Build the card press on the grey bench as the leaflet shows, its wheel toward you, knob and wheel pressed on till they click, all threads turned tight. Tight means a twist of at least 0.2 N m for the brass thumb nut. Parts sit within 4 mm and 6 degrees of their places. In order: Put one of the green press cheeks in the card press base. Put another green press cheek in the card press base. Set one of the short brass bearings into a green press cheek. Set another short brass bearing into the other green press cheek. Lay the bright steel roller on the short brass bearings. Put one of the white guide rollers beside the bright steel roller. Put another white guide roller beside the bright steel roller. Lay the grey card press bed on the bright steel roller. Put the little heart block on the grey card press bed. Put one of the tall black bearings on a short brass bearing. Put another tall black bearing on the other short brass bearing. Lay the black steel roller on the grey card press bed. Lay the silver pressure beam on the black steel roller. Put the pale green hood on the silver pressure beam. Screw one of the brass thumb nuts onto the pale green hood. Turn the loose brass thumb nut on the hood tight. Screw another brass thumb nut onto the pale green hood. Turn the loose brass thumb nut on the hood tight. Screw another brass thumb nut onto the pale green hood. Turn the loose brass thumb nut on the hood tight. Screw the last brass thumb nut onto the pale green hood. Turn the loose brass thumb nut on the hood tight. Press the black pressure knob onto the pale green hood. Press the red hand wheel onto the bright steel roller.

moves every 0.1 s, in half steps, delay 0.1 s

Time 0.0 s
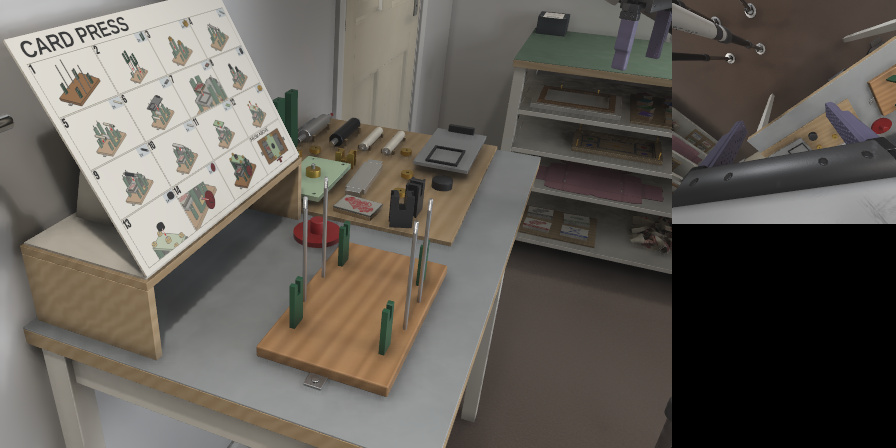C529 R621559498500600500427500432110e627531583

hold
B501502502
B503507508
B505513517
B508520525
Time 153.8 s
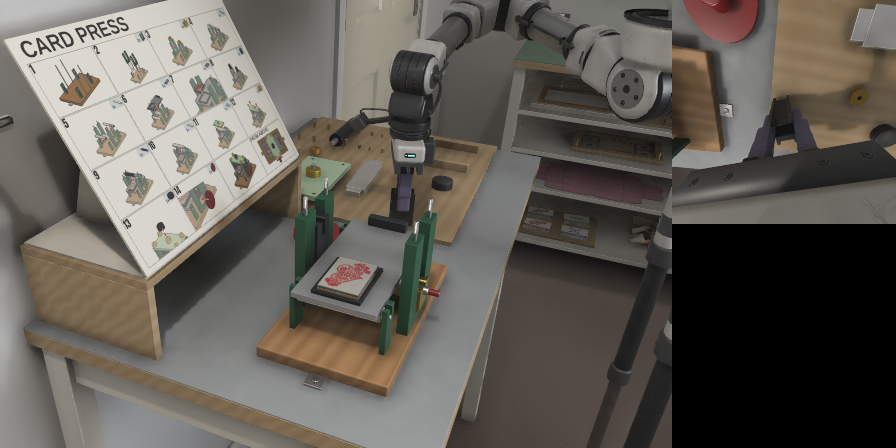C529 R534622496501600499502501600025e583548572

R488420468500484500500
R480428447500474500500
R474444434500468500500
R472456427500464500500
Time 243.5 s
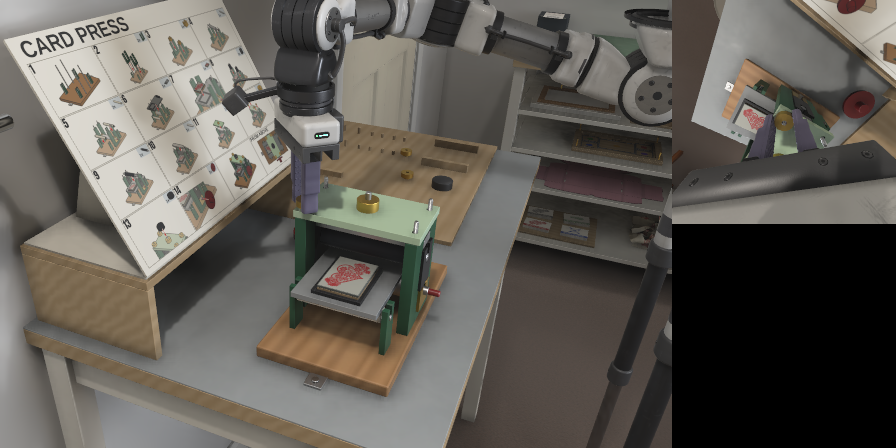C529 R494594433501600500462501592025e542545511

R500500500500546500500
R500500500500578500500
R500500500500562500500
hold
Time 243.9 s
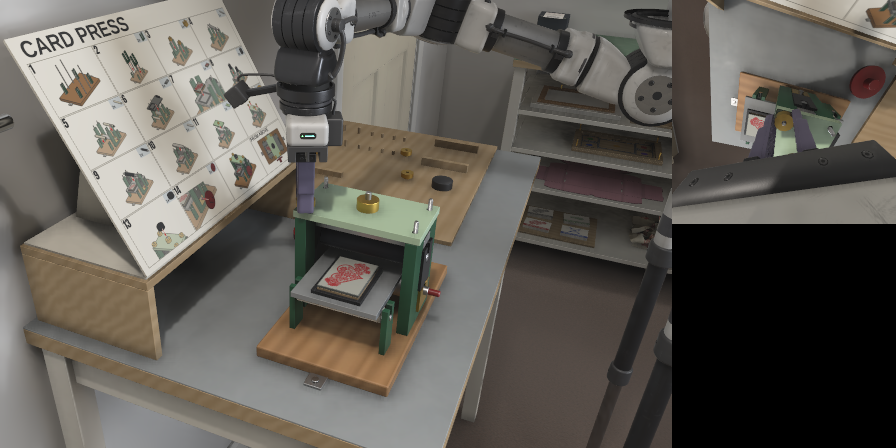C529 R494594433500600500498500600024e542543511

hold
R500500500500504500500
hold
hold
R500500500500502500515
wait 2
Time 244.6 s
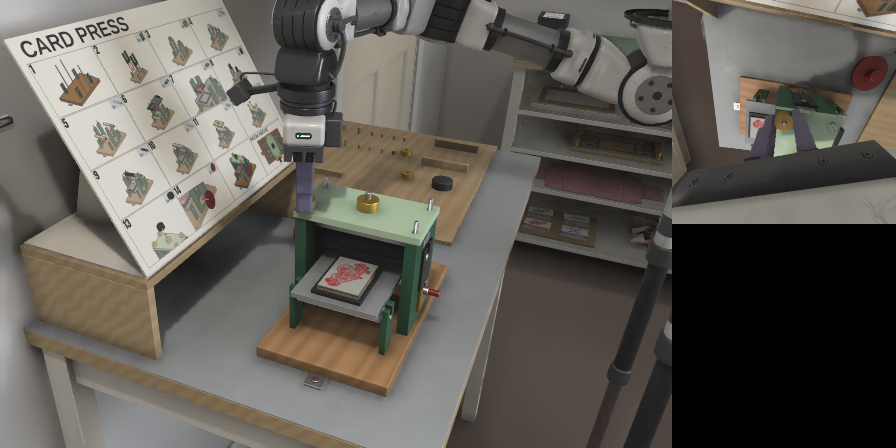C529 R494594433500600500500500600024e542543511

hold
hold
hold
R500496500
R500480500
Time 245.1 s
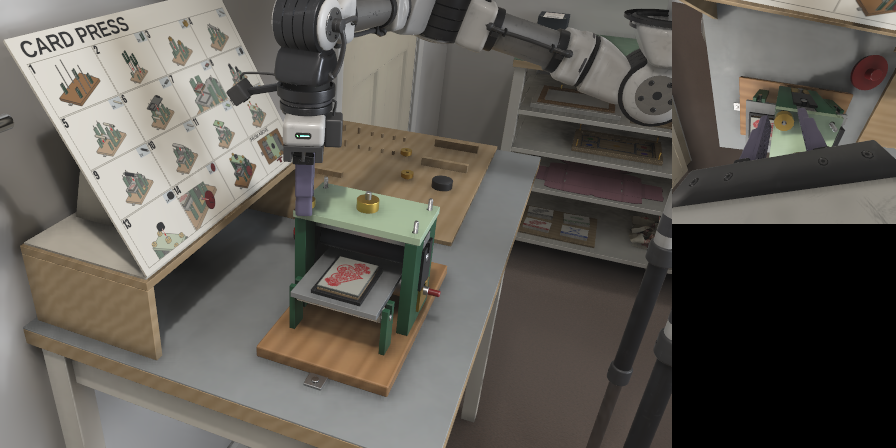C529 R494594433500600500501500600039e542543511

R503460503
R509442522500494500500
R519438544500486500500
R530468572500476500500e520490570
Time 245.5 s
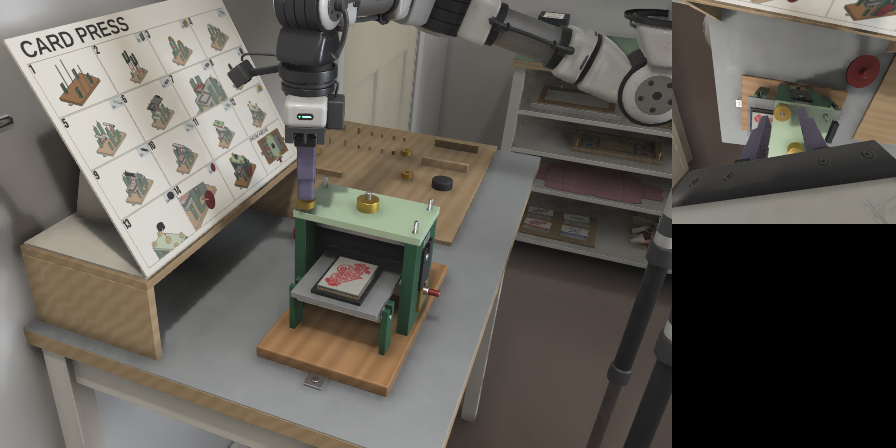C529 R496585436500600499498501600039e544538515

R537508589500470500500e525512595
R541534596501470498500
R541538596501470498500
R542538595501470498500
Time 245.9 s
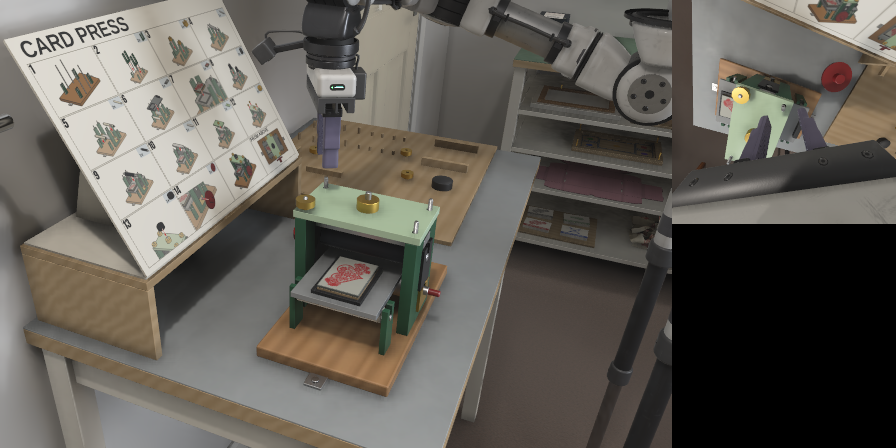C529 R503586455500600499478501598039e551541535

R540540592501470498500
R539538590501470498500
R538536587500470500500
R537534584500472500500
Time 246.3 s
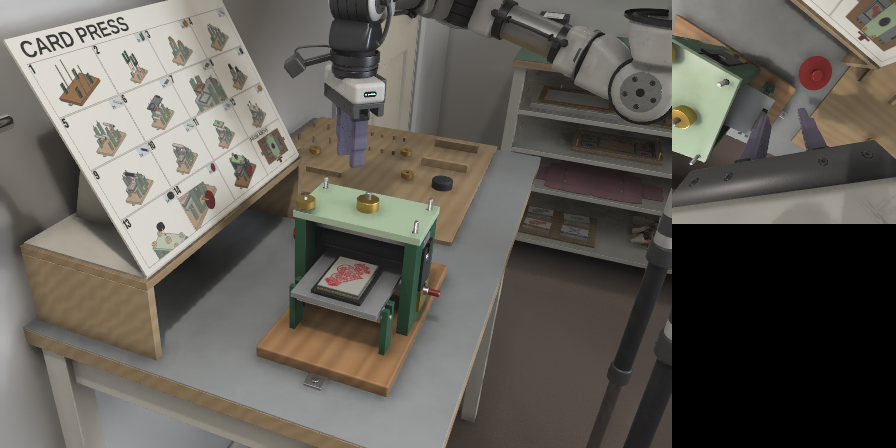C529 R511594474500600500457501590039e561546553

R535534582501474498500
R532532579501474498500
R533530577500476500500e559530556
R532530574500476500500e557532549
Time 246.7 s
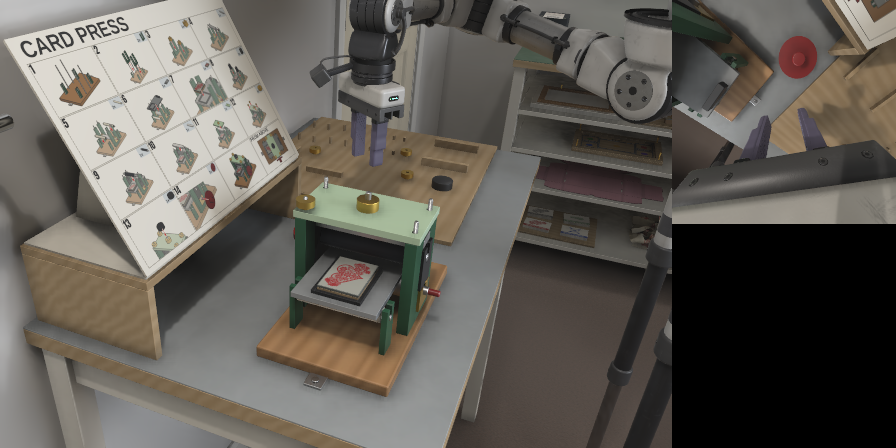C529 R518601491500600499440501580039e573552566

R530528572502478501500e558530545
R529528569501478498500e557524538
R528526567501478498500e559522537
R527526564500478500500
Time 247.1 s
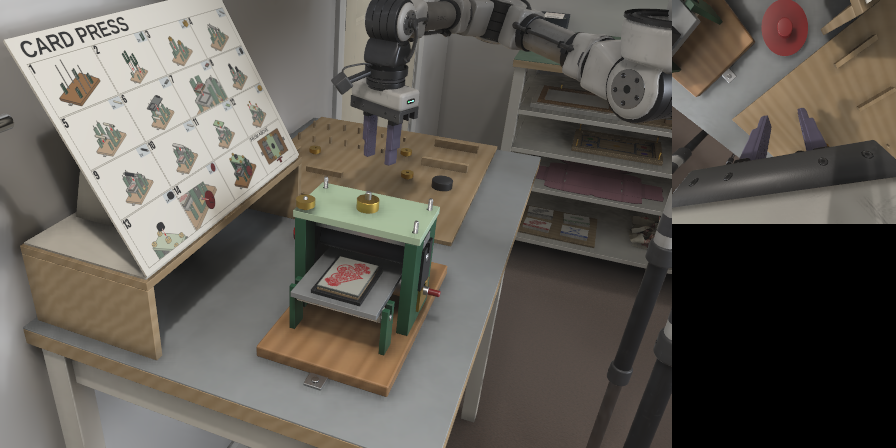C529 R524607506501600499428501569039e586558575

R527526562500480500500
R525526562500482500500
R525524562500482500500
R526522560502480501500
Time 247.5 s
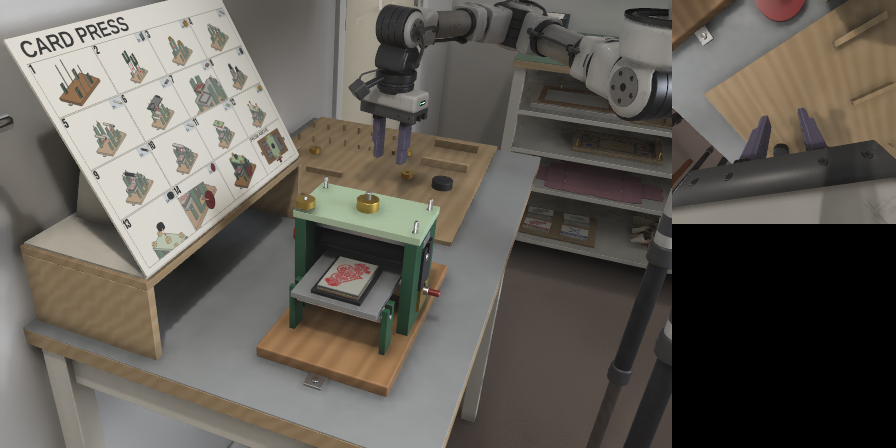C529 R530612519500600499419501558039e599562581

R527524558500480500500
R524524559500480500500
R524524561500482500500
R526522560501482498500
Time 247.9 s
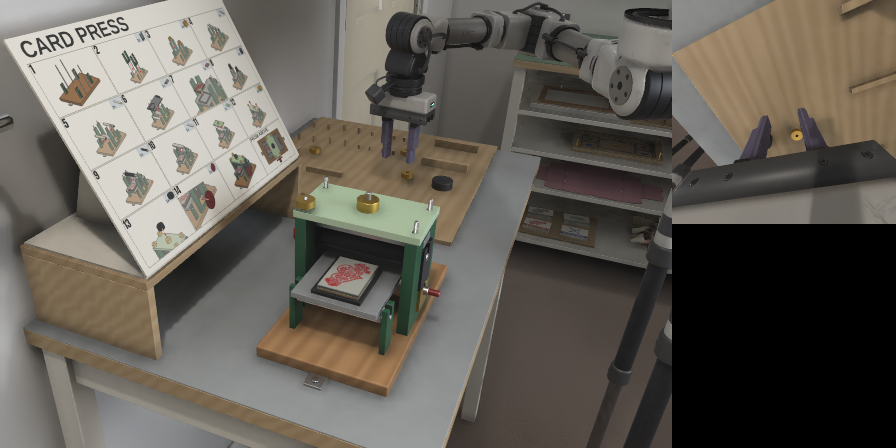C529 R535617531500600499411500546039e611566584

R526524560501480498500
R524524559502480501500
R524522555502482501500
R516514535500490500500
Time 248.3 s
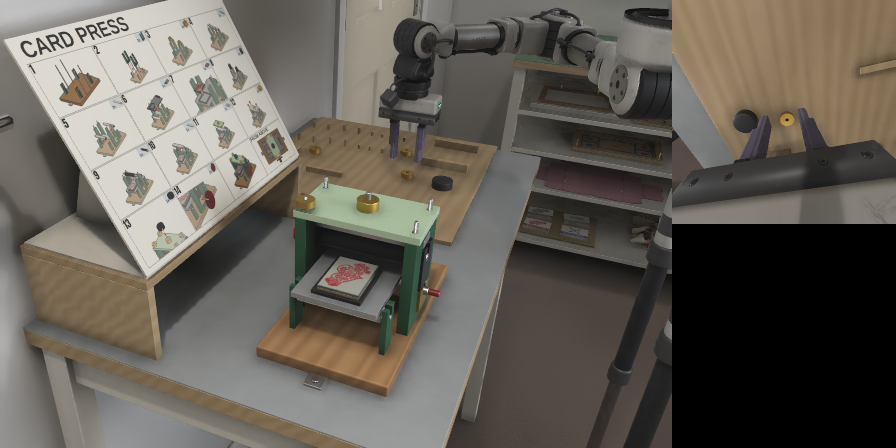C529 R540622544500600500406500533039e623568586

hold
R499500502500500500500
hold
hold
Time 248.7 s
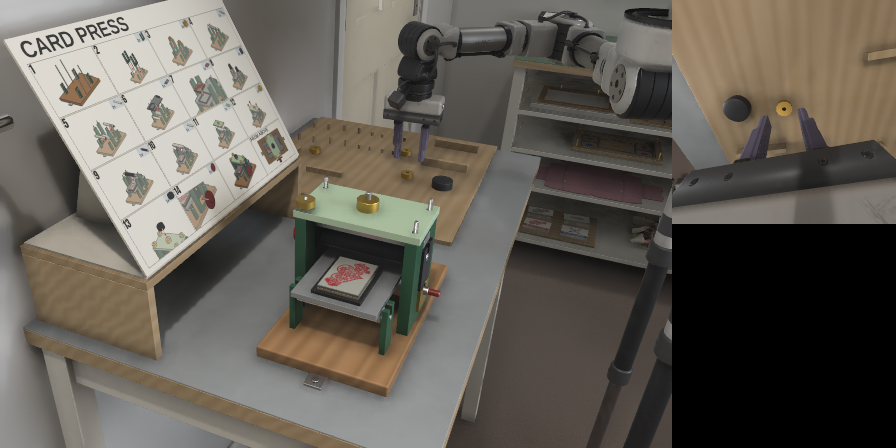C529 R541623547500600500405500530039e624569586

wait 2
R500526500e501522498
R500548500e501532498
R500554500
R502542501
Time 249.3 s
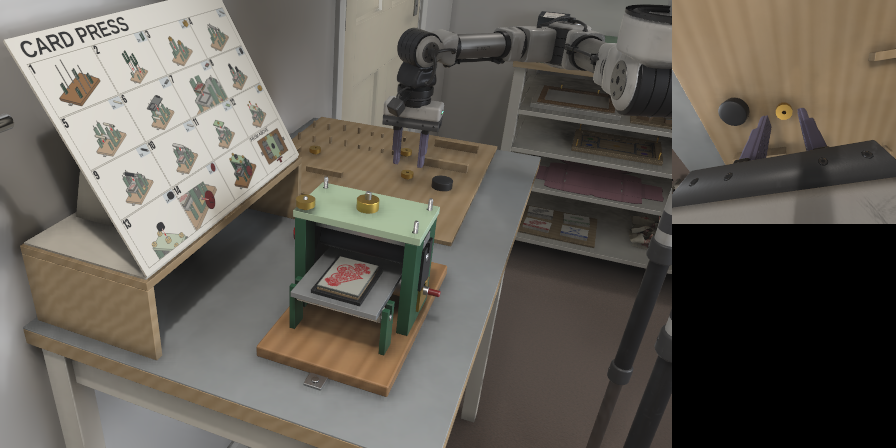C529 R541630547500600499405500530039e624573586

R501520503
R500506500
hold
R500500500500500500473
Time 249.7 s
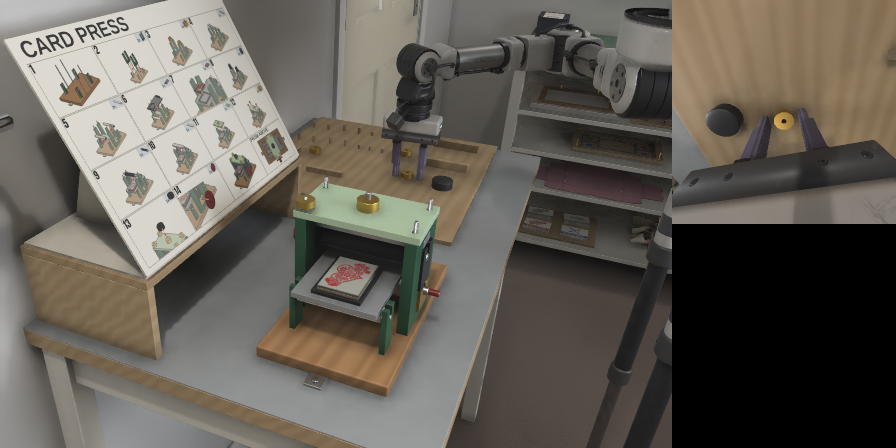C529 R542633547500600500405500530039e625574585

R500500500
hold
hold
hold
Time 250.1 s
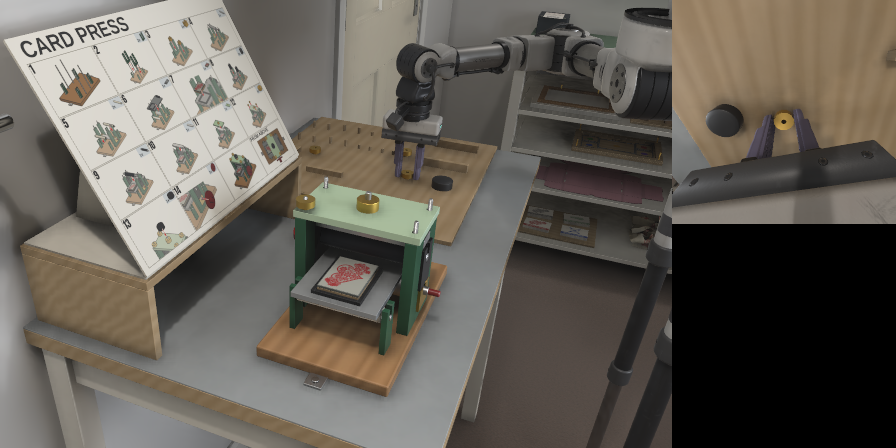C529 R541633547500600500405500530024e625574585

hold
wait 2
R500480500
R498458495500498500500
R488442468501490498500
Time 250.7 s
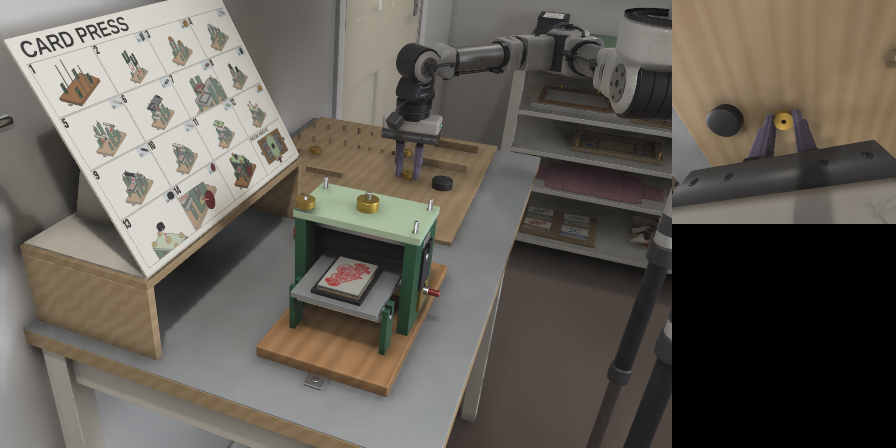C529 R541631547500600499405500530024e624572586

R476440441501480498500
R464446420500472500500
R461454410500470500500
R460460406500470500500
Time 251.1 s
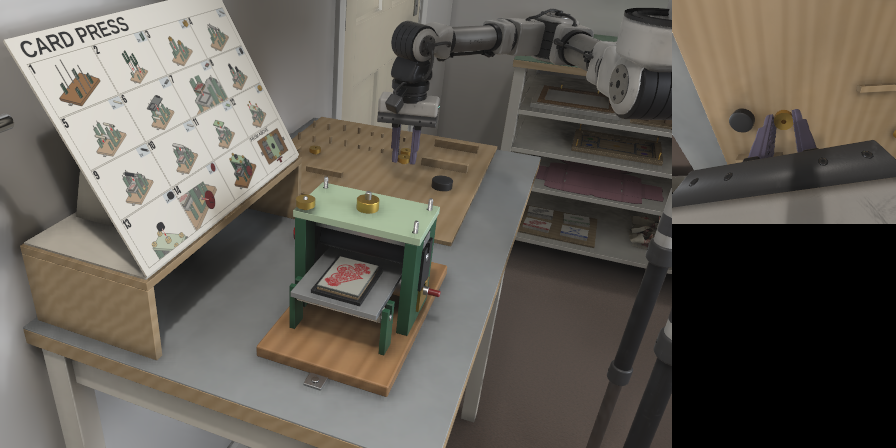C529 R536619534500600500401500515024e609566584

R461460404498468499500e404482471
R460460406498468499500e404486465
R460460406499468502500
R458460405499470502500
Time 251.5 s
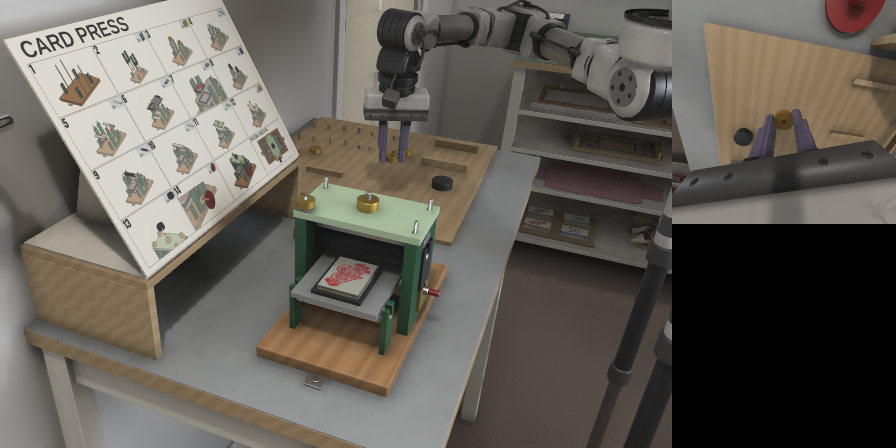C529 R528611514501600500400501492024e589561577

R458460405500470500500
R460460406498468499500
R460460406497468501500
R460460406499468502500
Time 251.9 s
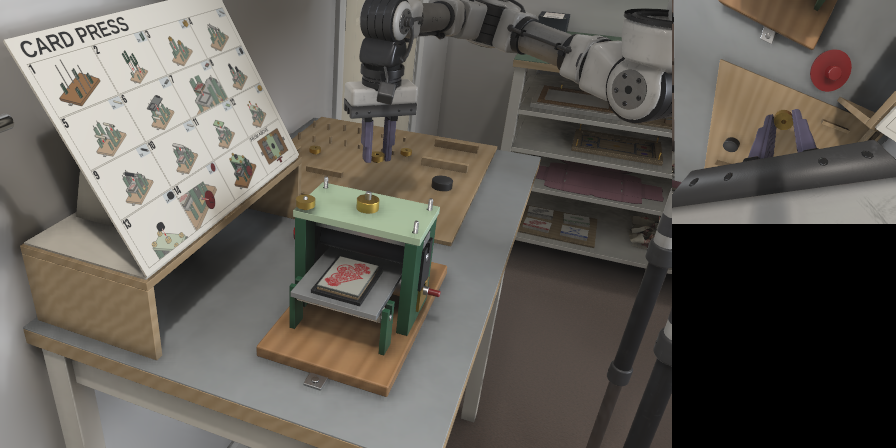C529 R520602494501600500405501470024e571556565

R458458405500468500500e429460425
R460460406500470500500e440444422
R460460406499470502500
R460458406497468501500
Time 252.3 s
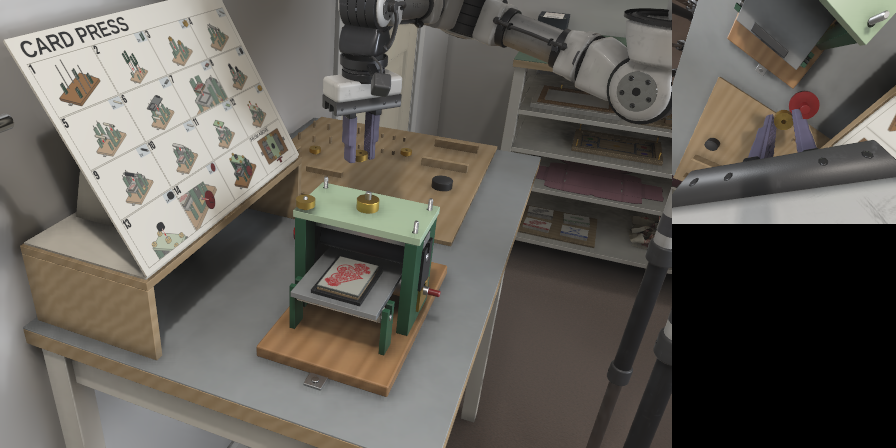C529 R511594474501600500414501449024e558547549

R458458405498468499500
R460460408499470502500
R465468416499472502500
R476496445499482502500
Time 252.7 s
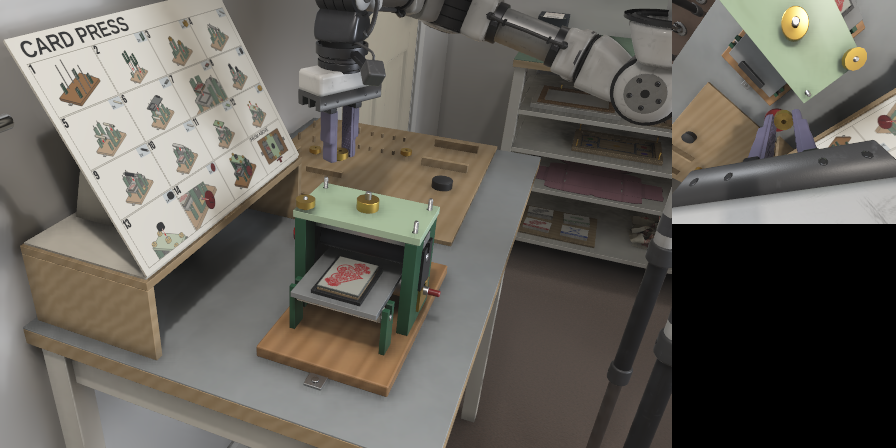C529 R503585455501600500428501431024e548543530

R488522475500492500500
R494524492
hold
R500502500499500502500
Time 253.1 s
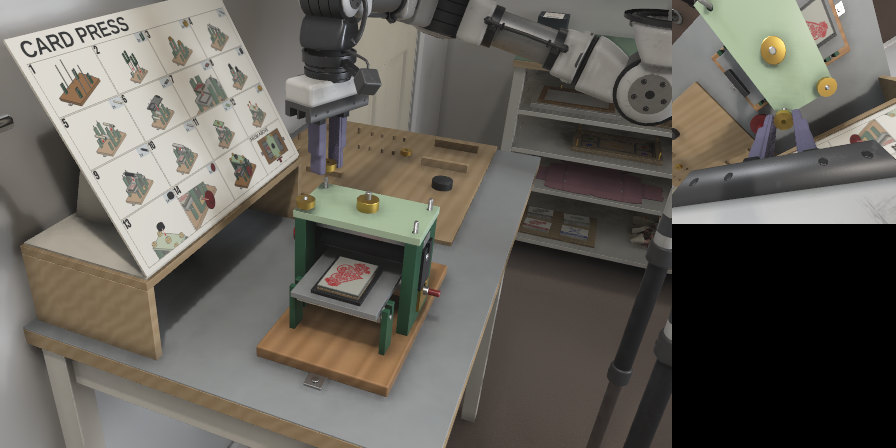C529 R501588449501600500432501427024e546545527

hold
hold
hold
hold
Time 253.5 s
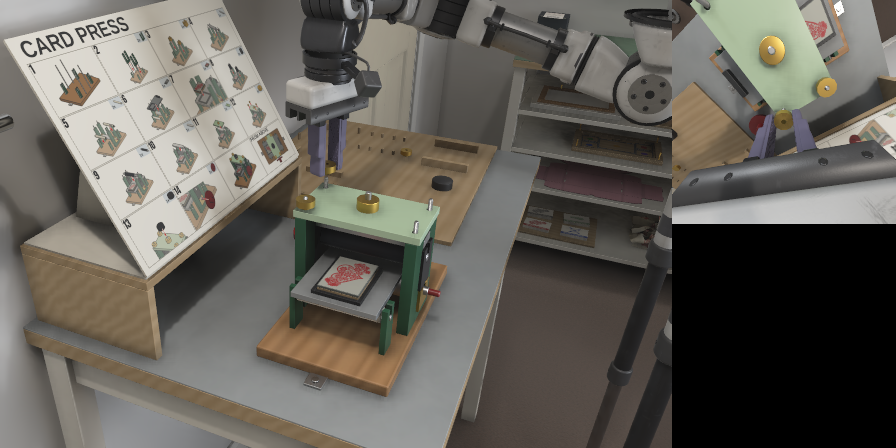C529 R501588449500600499432500427024e546545527

R500504500
R499510502503498499500
R499514502
R500514500
R500510500
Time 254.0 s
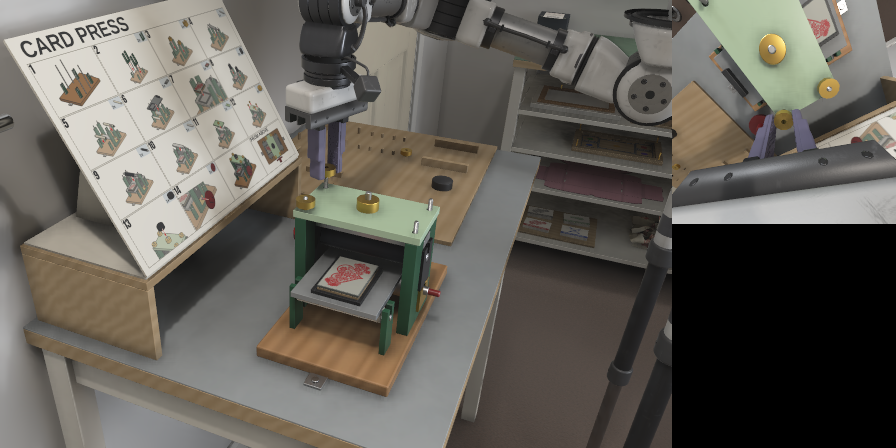C529 R501590449501600501433501426024e546546527

hold
hold
hold
R500508500
R500514500
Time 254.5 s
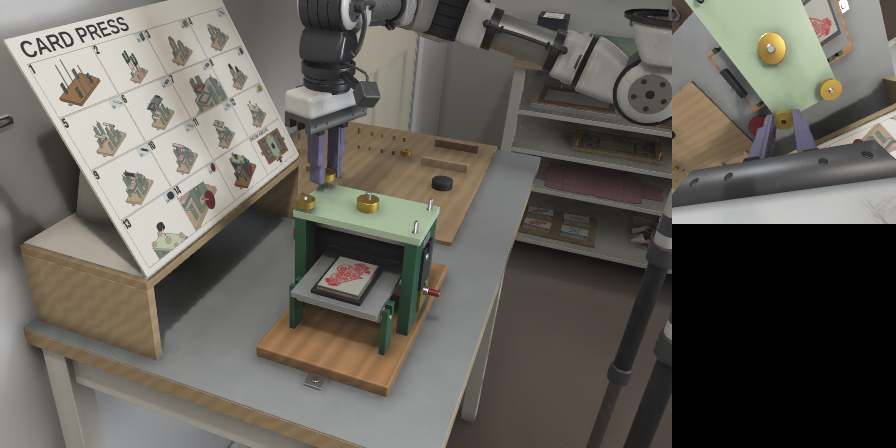C529 R501591449501600501433501426024e546546527

R500512500
hold
hold
R500502500500542500500
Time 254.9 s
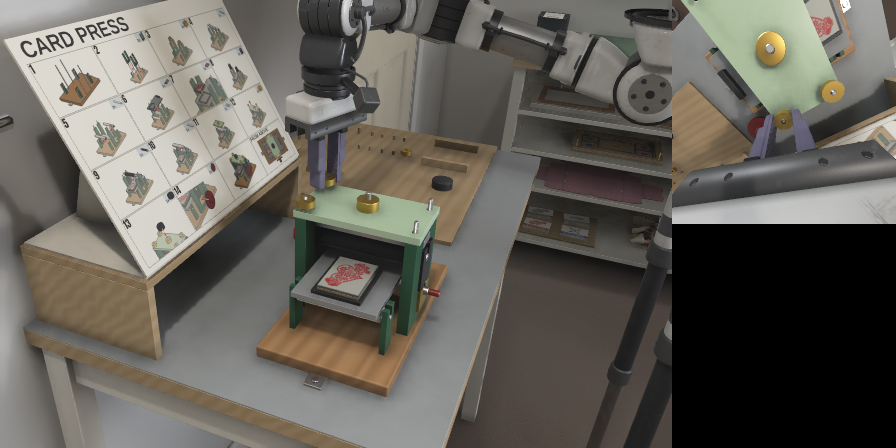C529 R501593449501600500433501426023e546547527

R500502500500586500500
R500502500499606502500
R500502500500606500500
R500502500500606500500
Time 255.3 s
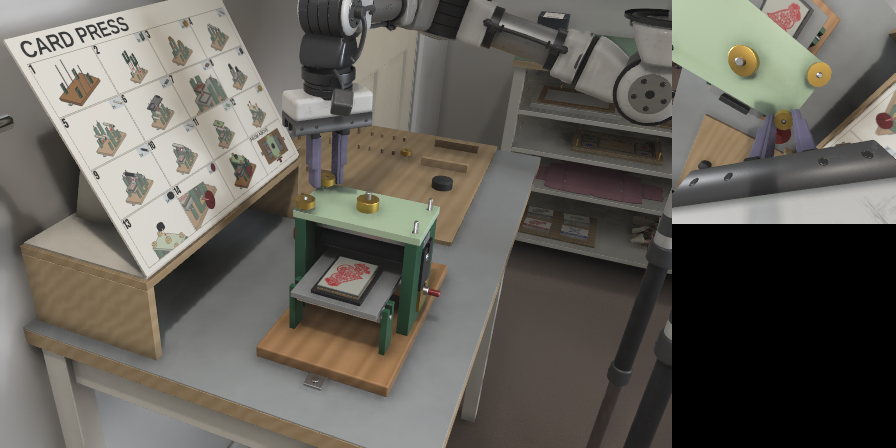C529 R501593449501600500403501475023e546544528

R500502500502606501500
R500502500502606501500
R498502499502606501500
R498500499500606500500
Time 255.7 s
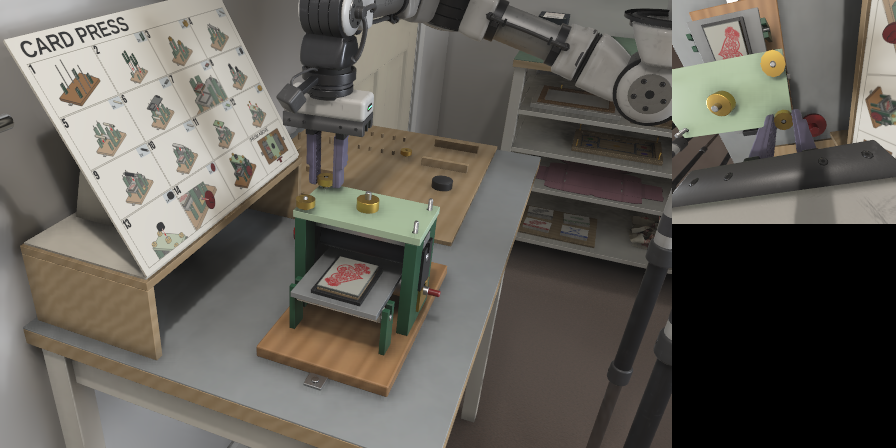C529 R501593449501600500413501549023e548540527

R498500499501606503500
R498500499502606501500
R497500501500606500500e505484498
R497500501501606503500e503490499
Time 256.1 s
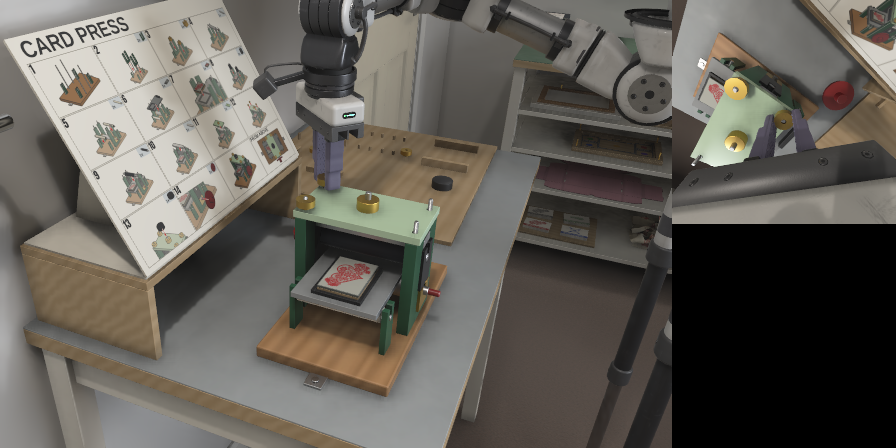C529 R501593449501600500472500596023e549536527

R497500501501606503500e497506501
R497500501502606501500
R497500501502606501500e501498498
R497500501502608501500e499506502
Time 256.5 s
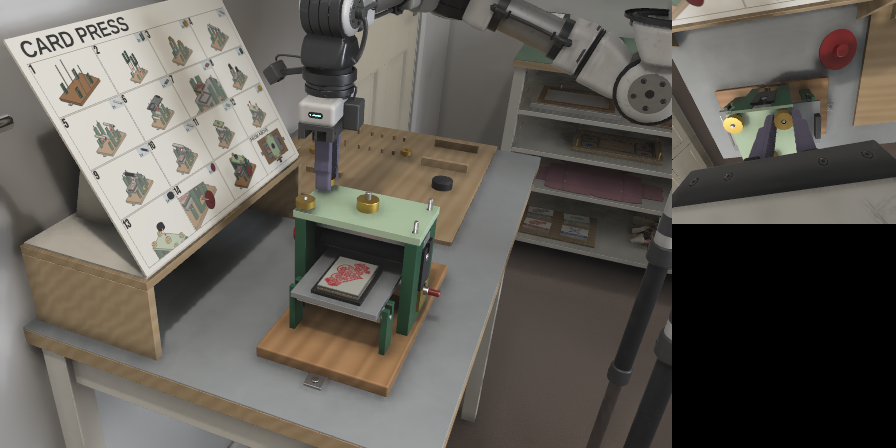C529 R501593449501600500546500589023e549535527

R497500503502608501500
R497500503502606501500
R499500504502606501500
R499500504502606501500
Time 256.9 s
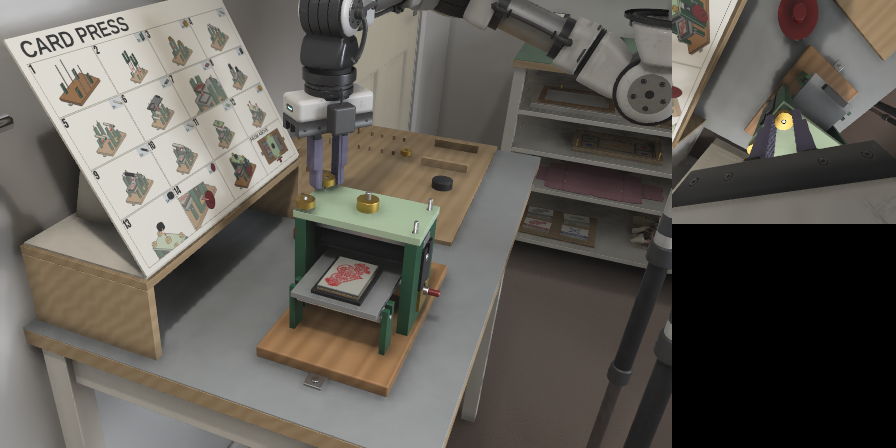C529 R501593449501600500595499532023e550533526

R499500504502600501512e506480494
R499500504502566501500
hold
R499500502502506501500
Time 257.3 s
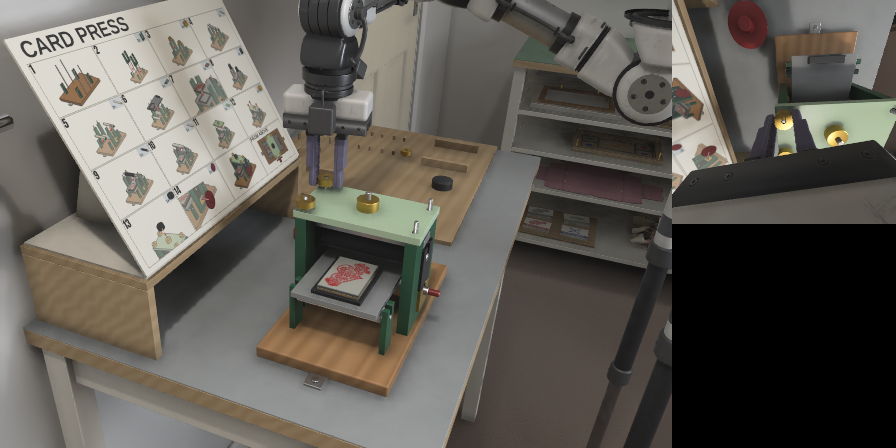C529 R501593449500600500597500474031e551530526

R500500500
hold
hold
hold
hold
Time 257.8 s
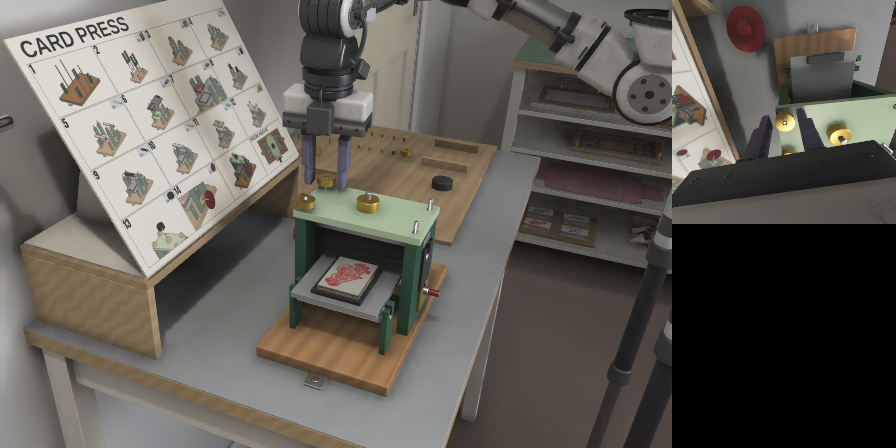C529 R501593449500600500596500474035e551530526

R501500498501452498500
R500500500501406498500
R500500500498386499500
R500500500498386499500
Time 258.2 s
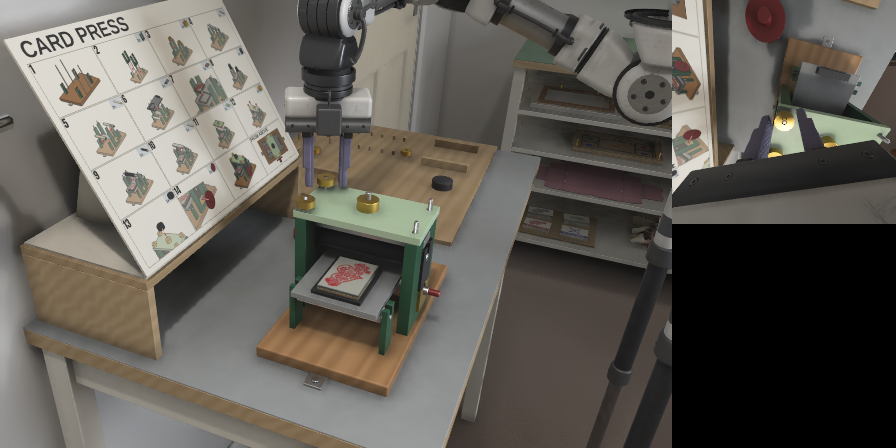C529 R501593449501600500597499526035e549534526

R502500501500384500500
R500500500500384500500
R500500500500384500500
R500500500500384500500
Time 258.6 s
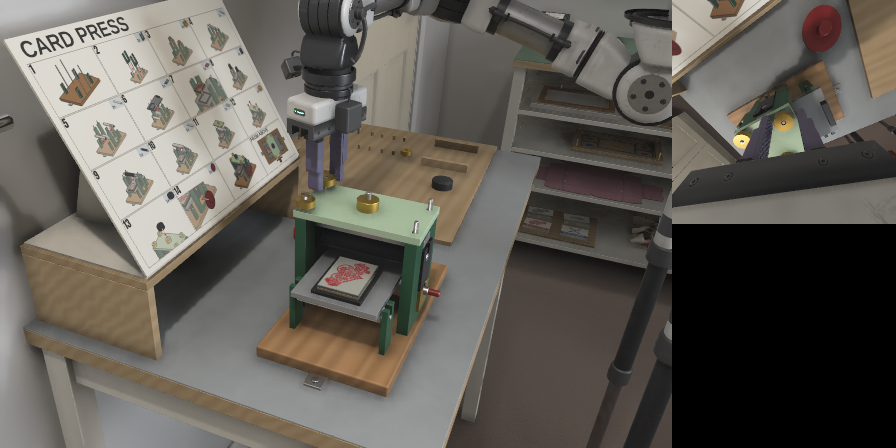C529 R501593449501600500545500589035e548539527

R500500500500384500500
R500500500500384500500
R500500500500384500500
R500500500500384500500
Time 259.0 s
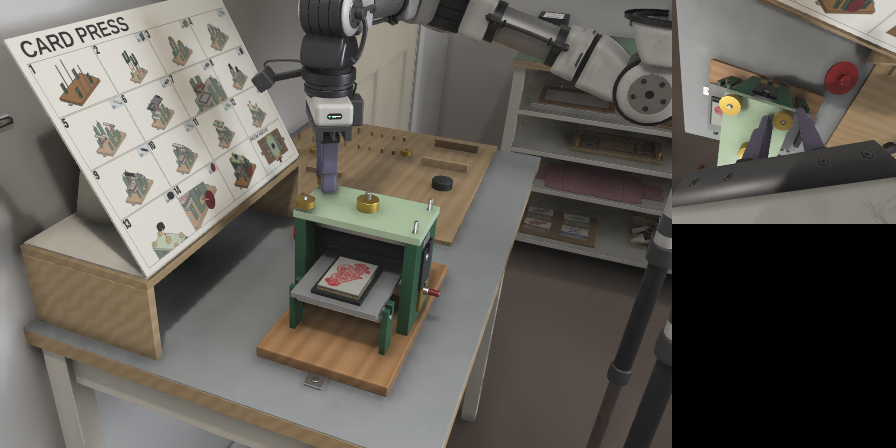C529 R501593449500600500464500593035e547543528

R500500500500384500500
R500500500500384500500
R500500500500386500500
R500500500501386498500
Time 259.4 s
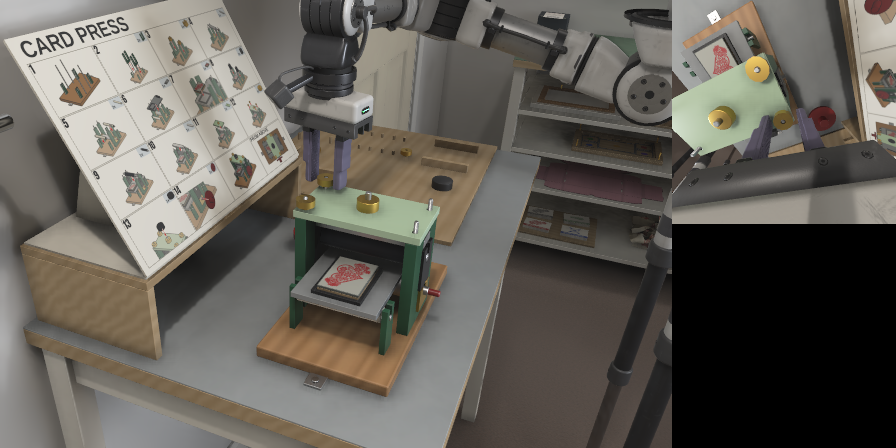C529 R501593449500600500407500536035e546547528

R500500500501384498500
R500500500498384499500
R500500500498384499500
R500500500500384500500e500498500
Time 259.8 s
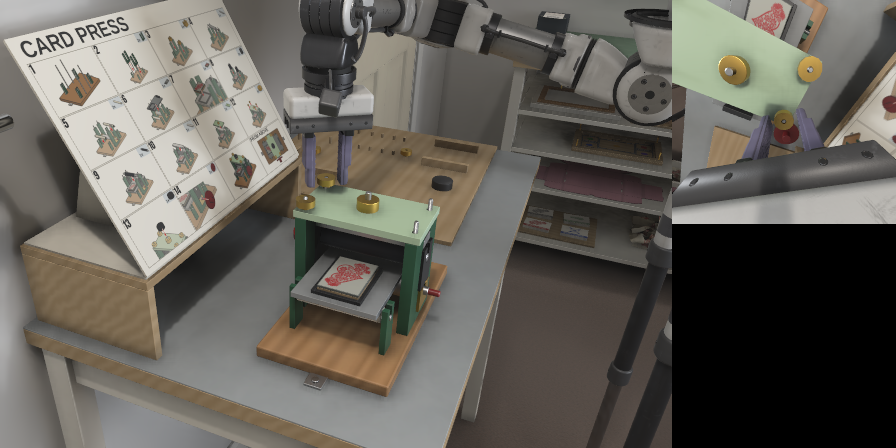C529 R501593449501600500411501455035e545550528

R500498500500384500500
R500498500500384500500
R500500500500384500500
R498500499500384500500
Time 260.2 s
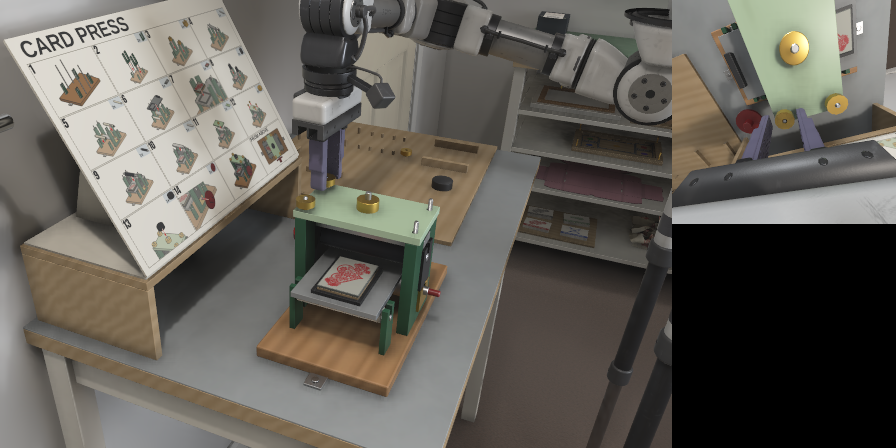C529 R501593449500600500474500403035e545550528

R500500500500384500500e501492498
R500500500500386500500e504478499
R502500501500386500500
R500500500500392500500
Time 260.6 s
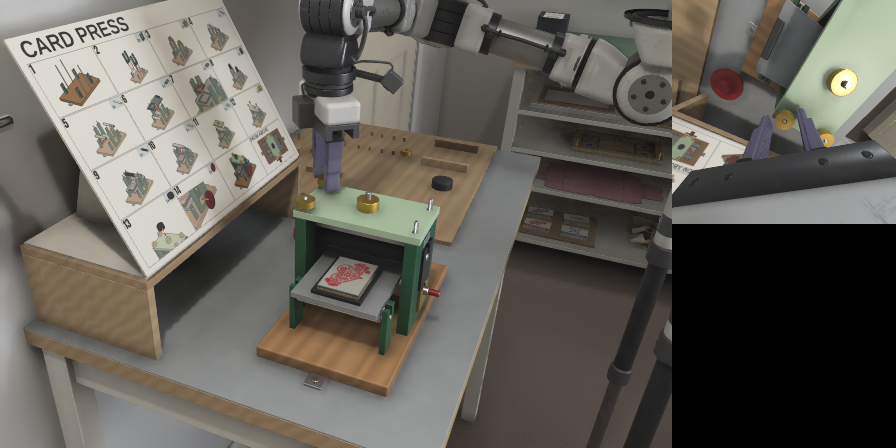C529 R501593449500600500554500416035e545549528

R500500500501430498500
R500500500500472500500
R500500500
R500500500500500500477
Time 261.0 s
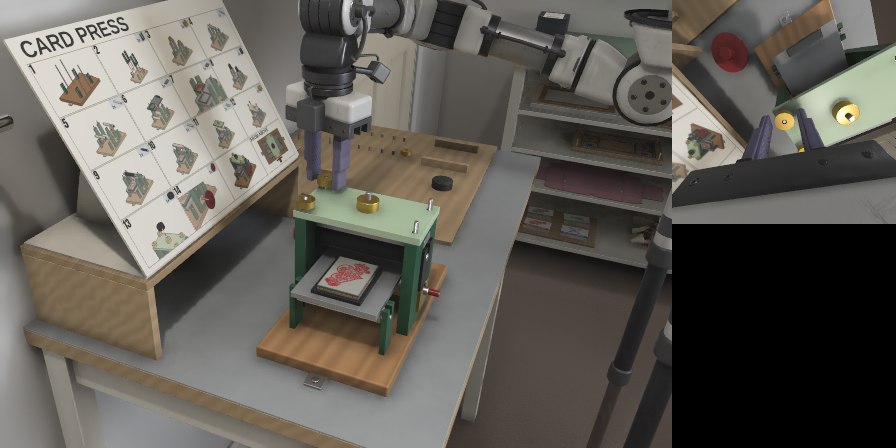C529 R501593449501600500578500437035e545550528

hold
R500500500
hold
hold
